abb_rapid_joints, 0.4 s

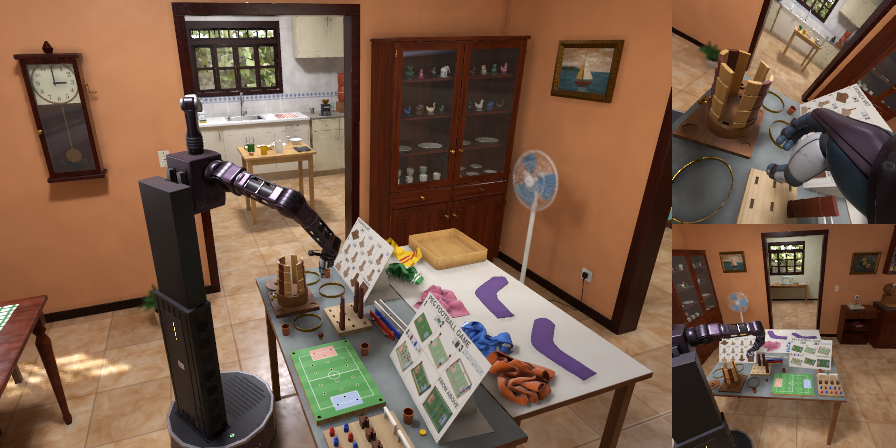R joints 32 84 -84 78 -20 38 78, 306 -425 229, -10 12 -99, 72 69 1, 27, tips 13 20 104, 20 59 105, 5 59 105, -9 34 56, -18 33 50. Torso joints 927. Base. Camera -905 -1555 1127, 70 61 -38, 65 -76 -2
MoveAbsJ [32.1,83.6,-84.3,78.2,-19.7,38.2,77.8], vmax, fine, tool0;
g_MoveTo 27.1;
Set_thumb [13.2,19.7,104.2];
Set_index [19.6,59.4,104.8];
Set_middle [5.4,59.4,105.0];
Set_ring [-8.6,33.6,55.8];
Set_little [-18.1,33.2,50.3];
Set_torso [927.2];
Set_base [0.0,0.0,0.0];

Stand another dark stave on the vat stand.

MoveAbsJ [18.9,85.9,-82.3,74.7,21.9,26.8,69.2], vmax, fine, tool0;
g_MoveTo 26.8;
Set_thumb [13.2,19.8,104.2];
Set_index [19.5,59.7,104.8];
Set_little [-17.8,32.8,50.9];
Set_base [0.0,-0.1,0.0];
